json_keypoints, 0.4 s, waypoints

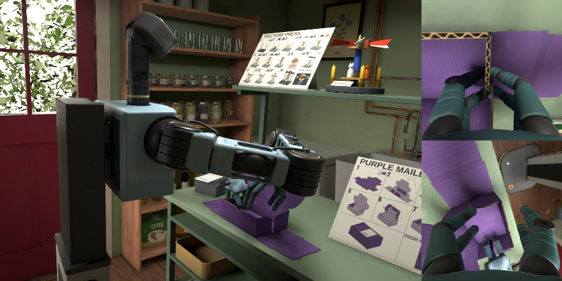R 445 -96 115, -12 16 -98, -95 26 16, 72, tips 19 -33 130, 19 56 134, -19 56 134, -19 -32 131. L 480 97 19, 11 0 -99, -3 100 0, 0, tips 18 2 130, 19 -11 130, -19 -6 126, -19 7 126. Base. Camera -263 -915 518, 51 84 -18, 86 -51 4
{"right": {"points": [459.5, -115.2, 232.9, 488.7, -108.1, 107.9, 400.9, -83.8, 122.9], "thumb": [18.5, -32.5, 130.2], "index": [18.6, 56.1, 133.5], "middle": [-18.6, 56.4, 133.8], "ring": [-18.6, -32.3, 130.7]}, "left": {"points": [467.1, 97.3, 138.2, 479.8, 107.4, 18.9, 480.3, 87.5, 18.9], "thumb": [17.9, 1.9, 129.7], "index": [18.6, -11.3, 129.7], "middle": [-18.6, -6.3, 125.9], "ring": [-18.6, 7.3, 126.4]}, "base": [0.0, 0.0, 0.000]}

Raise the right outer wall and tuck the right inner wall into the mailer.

{"right": {"points": [485.4, -219.8, 219.4, 489.5, -192.1, 94.7, 435.2, -136.8, 136.2], "thumb": [18.5, -37.7, 131.1], "index": [18.6, 44.4, 130.8], "middle": [-18.6, 46.5, 131.1], "ring": [-18.6, -38.1, 131.4]}, "left": {"points": [468.8, 97.8, 128.9, 480.7, 108.5, 9.6, 481.2, 88.5, 9.5], "thumb": [18.3, -11.8, 122.2], "index": [18.6, 4.5, 122.9], "middle": [-18.6, 5.7, 119.5], "ring": [-18.6, -5.0, 120.5]}, "base": [0.9, 0.1, 0.000]}
